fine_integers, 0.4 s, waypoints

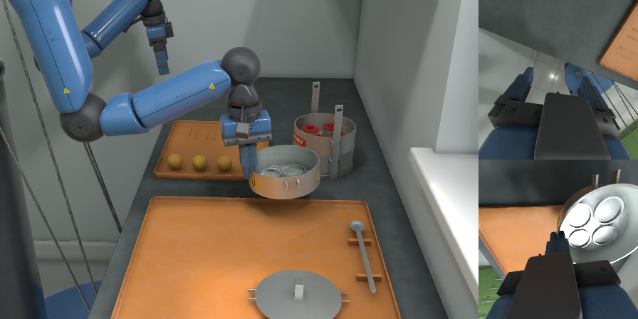R 468 -258 925, 9 -1 -100, 100 1 9, 4. L 303 357 967, 14 9 -99, 1 -100 -9, 94. Base. Camera 308 -1314 1494, 12 88 -45, 99 -13 0
46802,-25834,92536,21606,21858,829,362,30269,35662,96727,-30406,2,-2220,9400,0,0,0

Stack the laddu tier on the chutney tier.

48182,-11920,97442,20645,21706,2271,0,30275,35629,96734,-30408,3,-2226,9400,-9,-20,-5
